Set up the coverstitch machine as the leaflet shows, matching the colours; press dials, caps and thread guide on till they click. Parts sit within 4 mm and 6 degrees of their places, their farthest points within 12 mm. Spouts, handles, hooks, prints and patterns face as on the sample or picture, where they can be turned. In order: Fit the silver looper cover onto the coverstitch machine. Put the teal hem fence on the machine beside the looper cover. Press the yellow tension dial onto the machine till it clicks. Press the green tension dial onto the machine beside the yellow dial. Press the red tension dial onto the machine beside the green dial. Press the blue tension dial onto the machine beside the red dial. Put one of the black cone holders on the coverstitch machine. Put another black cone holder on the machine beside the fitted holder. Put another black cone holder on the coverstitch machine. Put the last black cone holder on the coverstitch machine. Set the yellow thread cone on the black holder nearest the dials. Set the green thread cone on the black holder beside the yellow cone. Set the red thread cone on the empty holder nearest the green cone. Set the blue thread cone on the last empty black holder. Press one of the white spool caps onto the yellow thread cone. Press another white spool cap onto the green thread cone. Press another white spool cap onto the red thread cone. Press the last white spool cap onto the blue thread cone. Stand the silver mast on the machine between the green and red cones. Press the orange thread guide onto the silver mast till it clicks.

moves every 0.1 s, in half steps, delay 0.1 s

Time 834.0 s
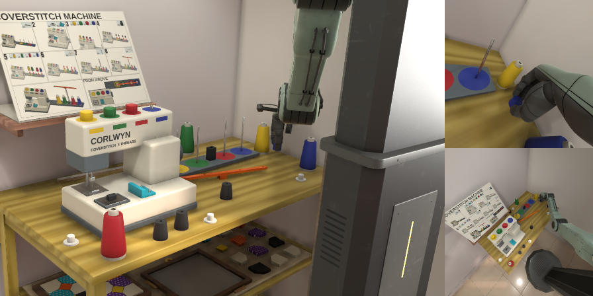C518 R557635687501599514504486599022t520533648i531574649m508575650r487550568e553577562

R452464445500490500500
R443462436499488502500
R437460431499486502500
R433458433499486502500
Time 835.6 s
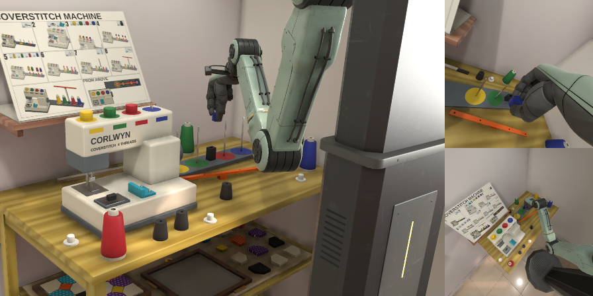C518 R501598634496599514468486594022t520533648i531573650m508574649r487552568e538593531

R431458439499486502500
R429454438499486502500
R428452439497488500500
R430452440497488500500
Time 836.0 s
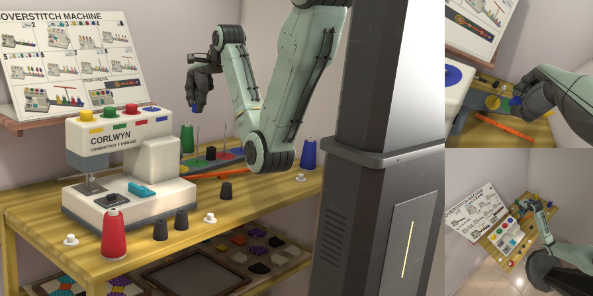C518 R486588620494599513458486590022t520533648i531573650m508574649r487552568e533593529

R427456441499486502500
R427460441500486500500
R431466442498486499500
R441478449497488500500
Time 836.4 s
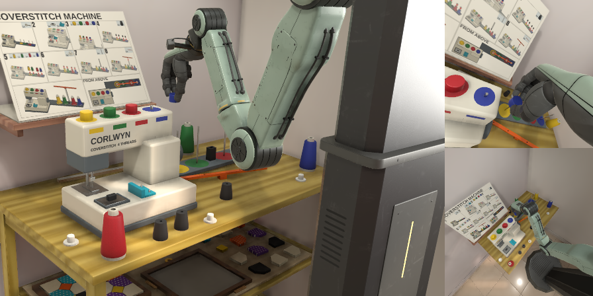C518 R470578606494599513450486585022t520533648i531573650m508574649r487552568e525591530

R452492460499490502500
R468498473499492502500
R481500482t502523493i498490496m500490496r500500499
R489502491500498500500t501520494i498491497m500491497
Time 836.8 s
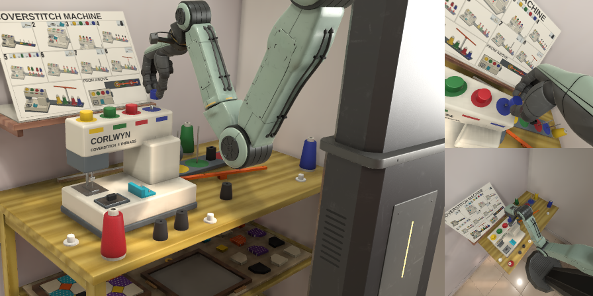C518 R459576597493599511443486581022t520533648i531573650m508574649r487552568e520590529

R494502495500498500500
hold
R498500499
hold
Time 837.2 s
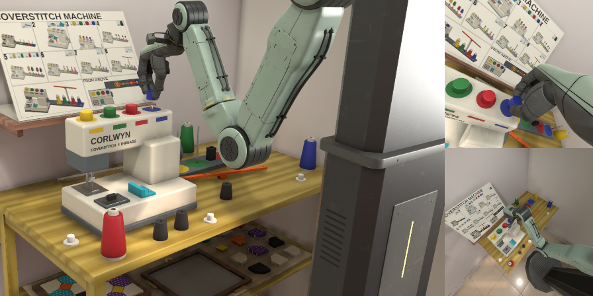C518 R457576596493599511443487581022t520533648i531574650m508575650r487552567e520590528

hold
R499508502
R499516502
R499520502
R500518500
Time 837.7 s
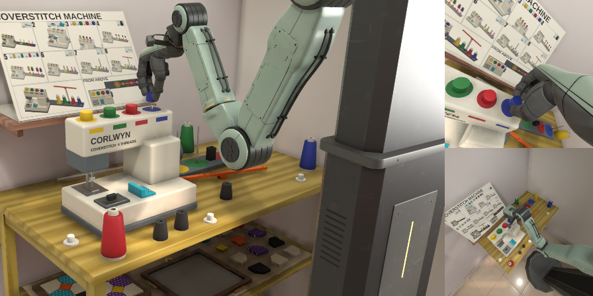C518 R457578596493599511443487581022t520533648i531574650m508575650r487552567e520591528

R500518500
R500516500
R500516500
R500518500m499490496r500500501
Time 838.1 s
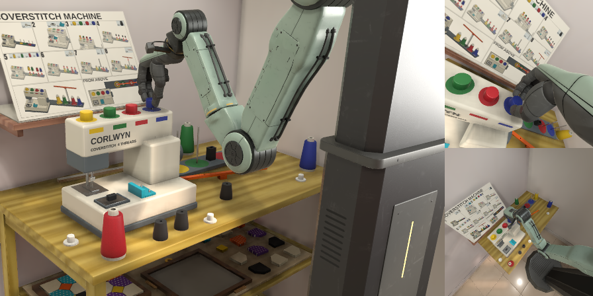C518 R457582596493599511443487581022t520533648i531574650m508575650r487552567e522592525

R499520502498500499500
R500526500497500498500t502521494
R499534502t502524493i498489496m500488495
R499540502495500496500t503527492i498487496m500487495
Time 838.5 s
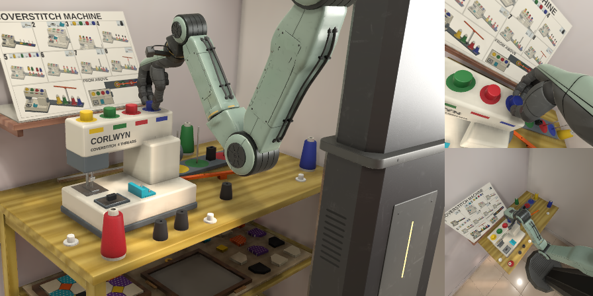C518 R457584596492599511443487581022t519533648i530574650m507575650r487552568e523592524

R499540502t503528491m500486495
hold
hold
R499534502497500498500
R499522502498500499500
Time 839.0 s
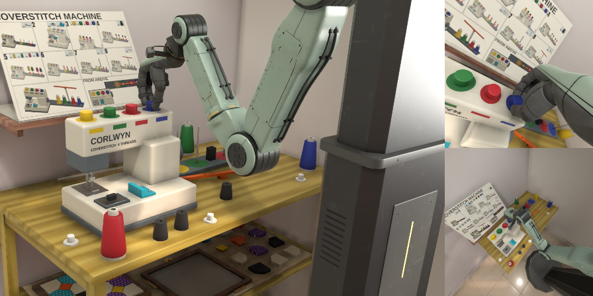C518 R457584596492599511443487581022t520534648i531574650m508575649r487552568e523592524

R499510502
R499500502500500500500
R499494502
R499492502
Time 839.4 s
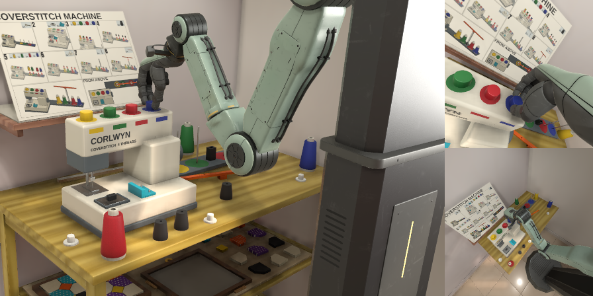C518 R457583596492599511443487581022t520534648i531574650m508575650r487552568e523593525

R497490500
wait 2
Rt501515496i499494498m500493497
R500492500t500501500i500501500m500500501
Rt500499500m500501500
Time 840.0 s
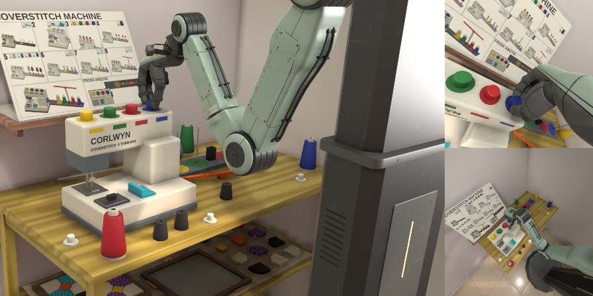C518 R457583596493599510443487581023t519532648i531574650m508575650r487552568e523592525

Ri500501500
Rt500500499m500501499
Ri500501500
Rt500497500i500505500m500505500r500500501
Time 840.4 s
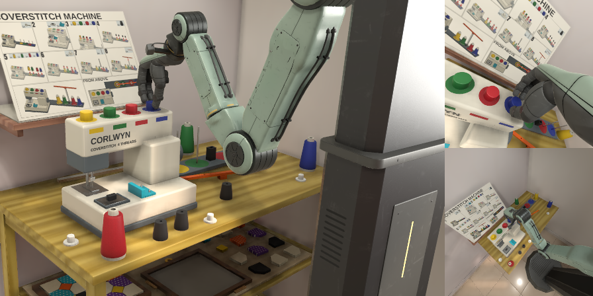C518 R457582596492599511443487581026t519530649i531575650m508576650r487552568e523592525

Rt500494500i500510500m500509500r500498505
Rt500493501i500511500m500510500r500497508
Rt500496500i500507500r500497508
Rt500499500r500499506
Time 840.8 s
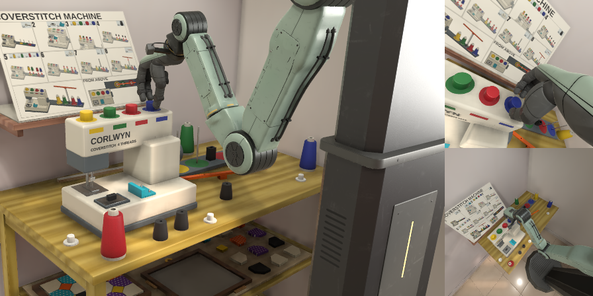C518 R457582596492599511443487581040t519525648i531584650m508585650r487550572e523592525

Rt500501500r500500504
hold
hold
hold
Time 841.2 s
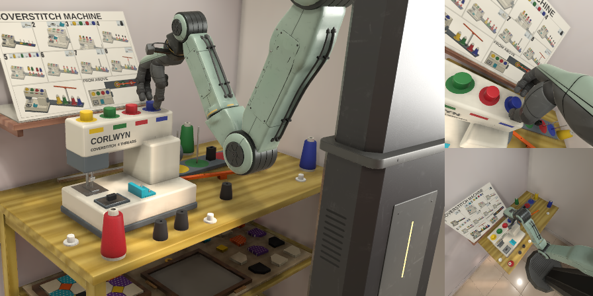C518 R457582596492599511443487581043t519525649i531587650m508588650r487549579e523592525

hold
R500492500
R500482500
R500474497
R501470496500498500500
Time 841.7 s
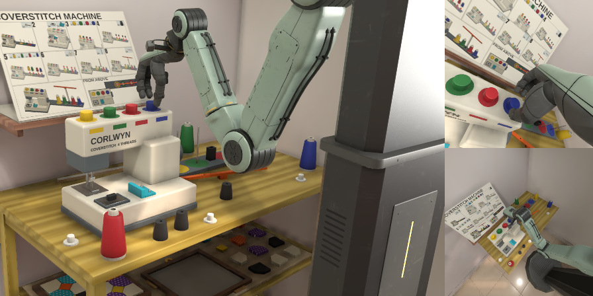C518 R457580596492599511443487581043t519525649i531587650m508588650r487549579e522592526

R504474475501490498500t500499500i500501500
R511486440500480497500
R518498415498472499500i500501500
R520510406498466499500
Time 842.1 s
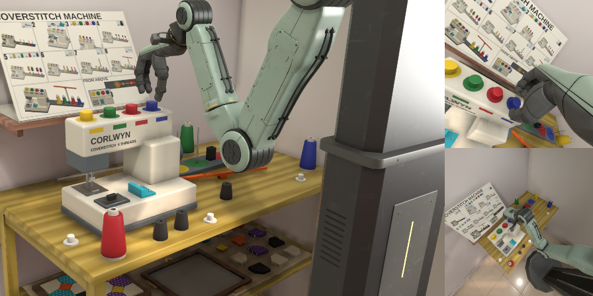C518 R459575584491599510432487572045t519524649i531588650m508588650r487549579e523592524

R520520409498462496500
R519530421498462496500
R513540437497462498500
R512550451495462496500
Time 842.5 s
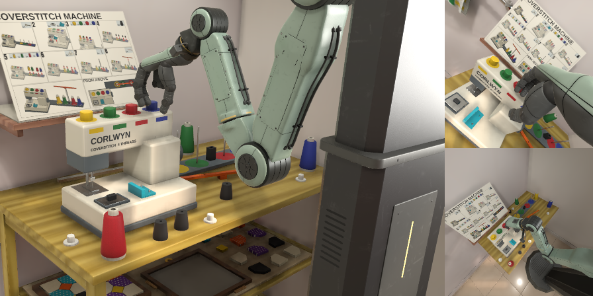C518 R463581566491599508414489550045t519524649i531588650m508588650r487549579e532597515

R512558461495462496500
R509562469497464498500
R508564471497464498500
R509564469498462496500
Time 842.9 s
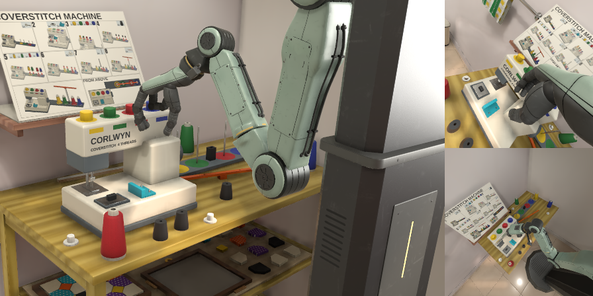C518 R465593559492600504404492527045t519524649i531588650m508588650r487549579e539598509

R510562467498464496500
R511560463498464496500
R509558459498464496500
R510558457498464496500
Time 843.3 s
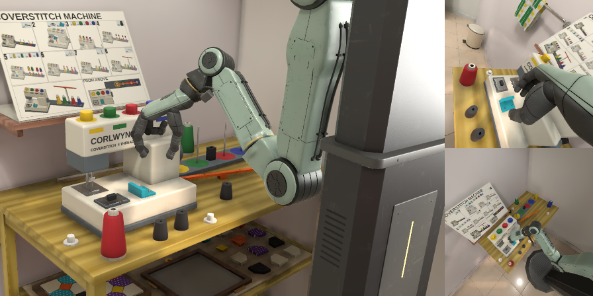C518 R467607551495600501400495499045t519524649i531588650m508588650r487549579e545599502

R510558457501462496500
R509560459501462496500
R509560462499464494500
R511560463499464494500
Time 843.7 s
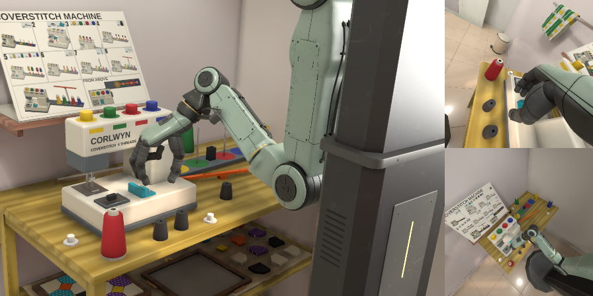C518 R470620542498600500405498470045t519524649i531588650m508588650r487549579e549599497

R511556466500466497500
R509546472501472498500
R507534478501480498500
R505524484500486497500
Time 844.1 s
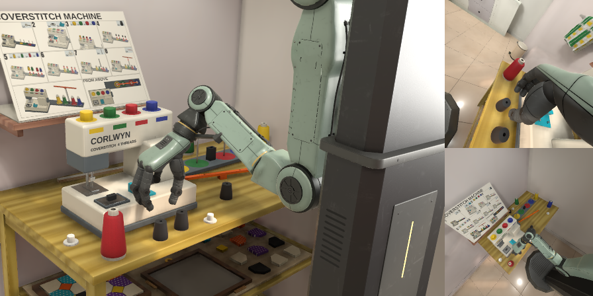C518 R472632535501600501414501448045t519524649i531588650m508588650r487549579e551599495

R503516490498490499500
R502510494500494500500
hold
R500502497500498500500
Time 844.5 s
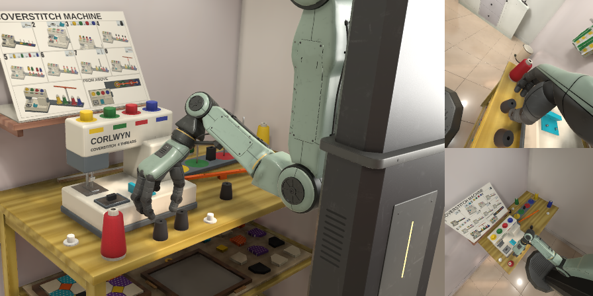C518 R473635533501600501418502443045t519524649i531588650m508588650r487549579e552599495

hold
hold
hold
R502508501
R502518501
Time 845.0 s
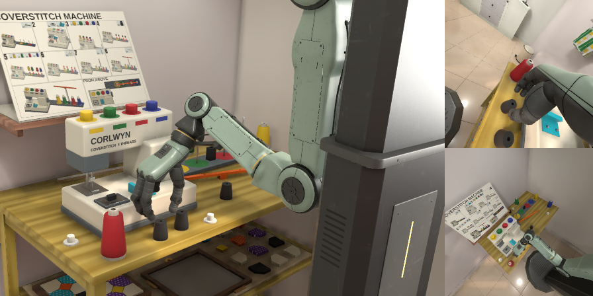C518 R472635532501600501419502442045t519524649i531588650m508588650r487549579e552599495

R500526500
R500530500
R501526498
R500518500t500502500i500498500m500497500
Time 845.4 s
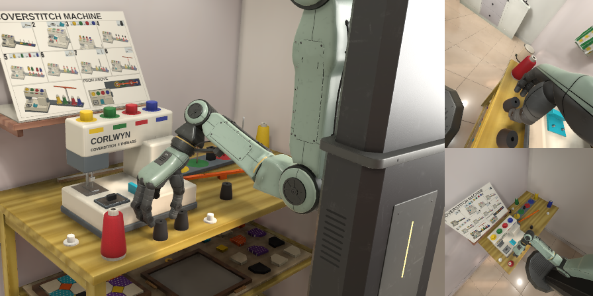C518 R473641532502600501419502442045t519524649i531588650m508588650r487549579e553599494

R500510500t500506500i500495500m500494500
R500506500i500495500
Rt500505500i500495500m500494500
Rt500504500i500495500m500494500
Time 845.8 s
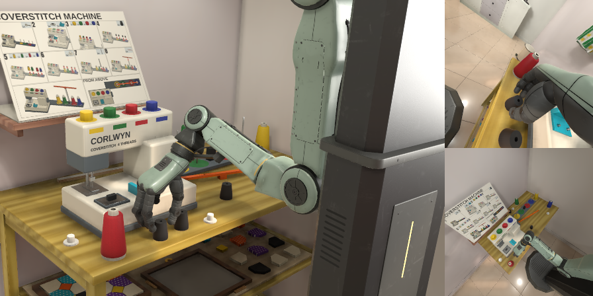C518 R473643532501600501419502442034t519529649i531583650m508582650r487549579e553599493

Rt500504500i500495500m500494500
Rt500504500i500495500m500494500
Rt500505500i500494500m500494500
Rt500499500i500494500m500499499
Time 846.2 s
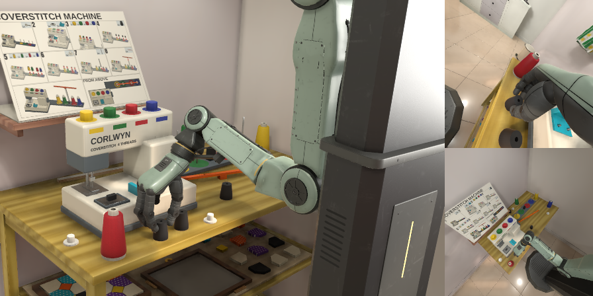C518 R473643532501600501419502442026t520532649i531578650m508576651r487549579e553599493

Ri500494500
Rt500507498i500498499m500495498
Rt501514497i499498498m500493498r500500497
hold
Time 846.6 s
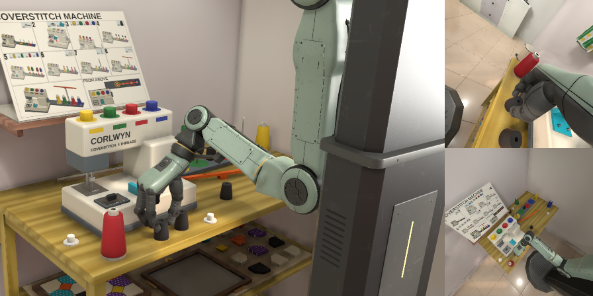C518 R473643532501600501419502442024t519531649i531573650m508575650r487549579e553599493

Rt501513497i499496499m500494498r500500496
Rt501513497m500493498r500500497
Ri499495499r500500497
Rr500500497
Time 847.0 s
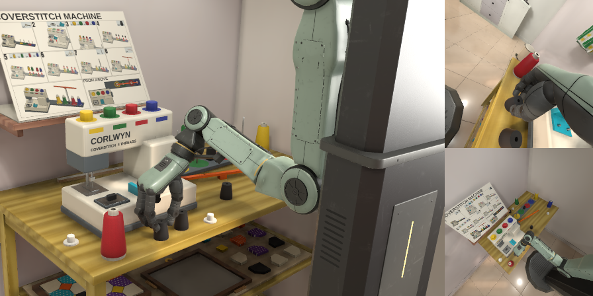C518 R473643532501600501419502442022t520533649i531574650m508575650r487549574e553599493

R500500500m499492497r500501497
R500492500t500514497i499495498r500501497
R502482501r500501497
R502470504500502500500r500501497
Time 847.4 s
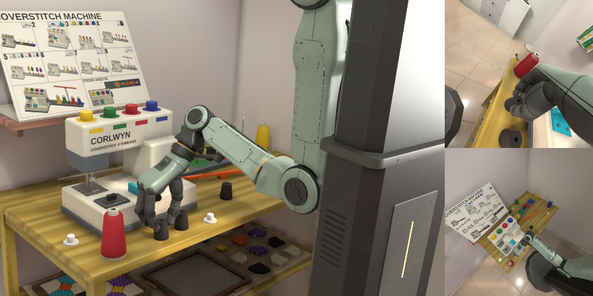C518 R473642532501600501419502442022t520533649i531574650m508574650r487550571e553599493

R504460508500504500500i499494499
R509446527499510502500t500514496m500491496r500501498
R516436551496518502500t500515496i499494498
R524436570496524502500t500516496i499493498
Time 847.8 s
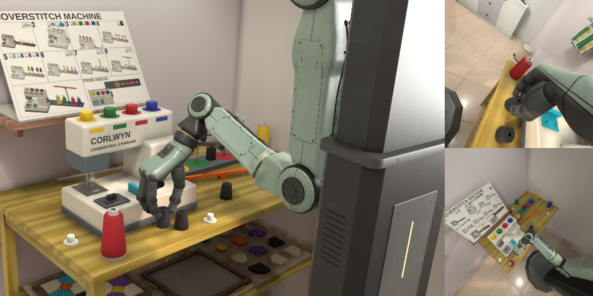C518 R474634535500600501416501445022t520534649i531574650m508574650r487551568e551599495

R529438580498530503500t500517496m500490496
R531442585498532503500
R532446586498532503500
R534448587498534503500
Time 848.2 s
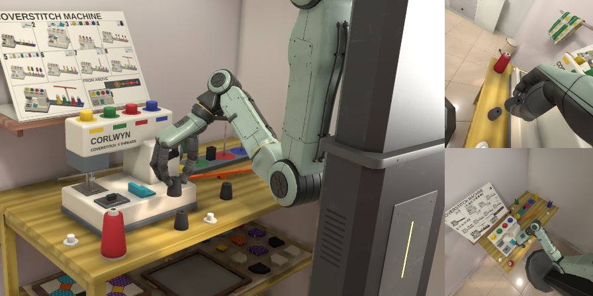C518 R480620552497600498407496464022t520534649i531574650m508574650r487551567e547599501

R534450590500536503500
R533452589502538501500
R531454587500538500500
R527458589500536500500
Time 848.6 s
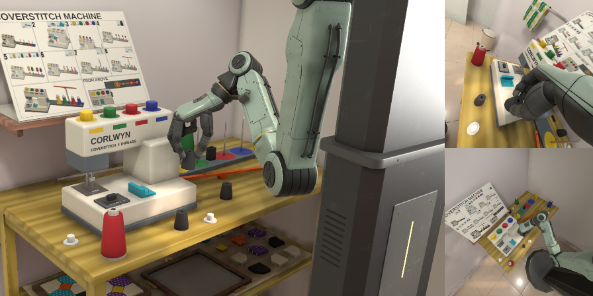C518 R487608571493600498401493491022t520534649i531574650m508574650r487551567e544598511

R523462591503536500500
R515468595501538498500
R505472598501538498500
R491480599502536497500
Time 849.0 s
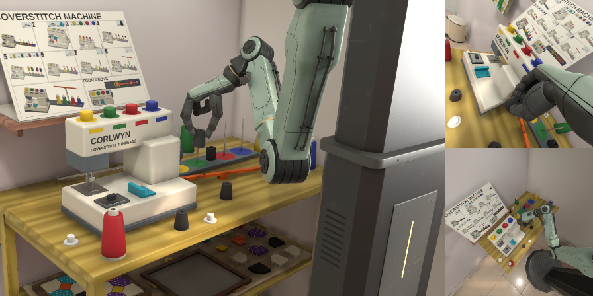C518 R492600592493600500402493519022t520534649i531574650m508574650r487551567e542596524

R477488601501536496500
R463496600501534496500
R452502597501532496500
R446510595501530496500
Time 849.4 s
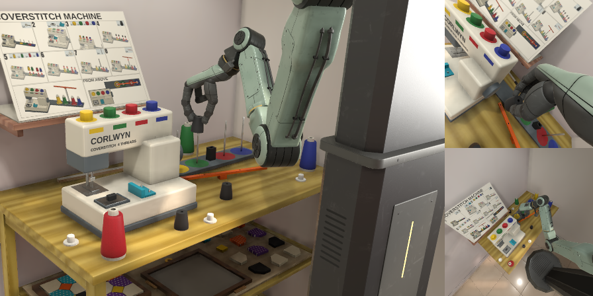C518 R488597614496600500411496545022t520534649i531574650m508574650r487551567e538591537

R444514591501528496500
R453514577501524496500
R461512563501520496500
R472510546501516498500
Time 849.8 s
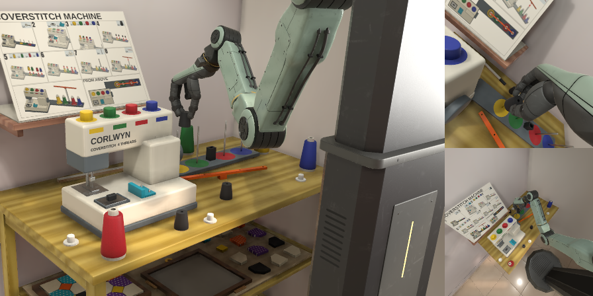C518 R477600635500600498423501564022t520534649i531574650m508574650r487551567e528582551

R481508531503512500500
R488506519503506500500
R491504511501504498500
hold
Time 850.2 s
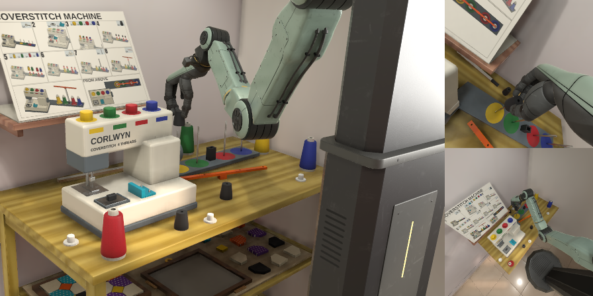C518 R473601641501600499428502569022t520534649i531574650m508574650r487551567e526580553

R499500502
R500500500502500501500
hold
R500500500
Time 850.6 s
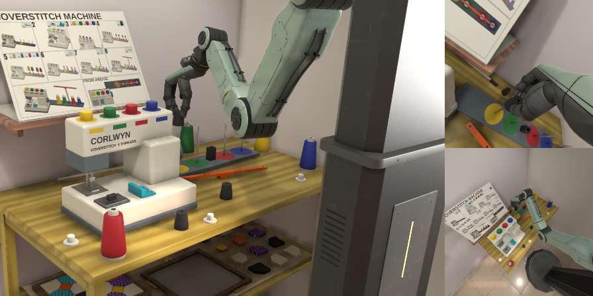C518 R472601642501600499429502570022t520534649i531574650m508574650r487551567e526580553

hold
hold
R499508502
R499516502501500498500
R497518500
